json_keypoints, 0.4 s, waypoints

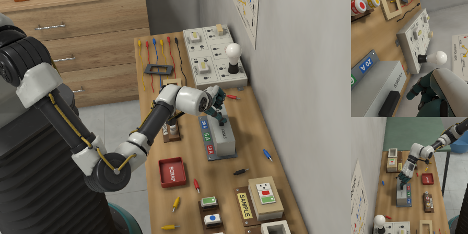R 479 -408 121, 46 -39 -79, 65 76 0, 30, tips 15 15 126, 16 76 127, 6 44 71, -10 40 63, -21 39 57. Base. Camera -320 -1013 1093, 50 51 -70, 66 -74 -7
{"arm": {"points": [423.6, -360.2, 216.3, 462.7, -426.8, 121.0, 495.4, -388.4, 120.9], "thumb": [15.2, 14.5, 125.9], "index": [15.9, 76.3, 126.6], "middle": [6.3, 43.7, 71.4], "ring": [-9.9, 40.0, 63.3], "little": [-21.0, 38.9, 57.1]}, "base": [0.0, 0.0, 0.000]}

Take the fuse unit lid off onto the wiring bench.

{"arm": {"points": [425.4, -353.8, 186.0, 461.1, -423.2, 90.0, 500.1, -377.4, 90.3], "thumb": [15.2, 9.0, 124.2], "index": [15.2, 84.3, 124.8], "middle": [6.3, 43.7, 74.2], "ring": [-10.0, 40.0, 65.7], "little": [-21.4, 38.9, 59.5]}, "base": [0.6, 0.2, 0.001]}
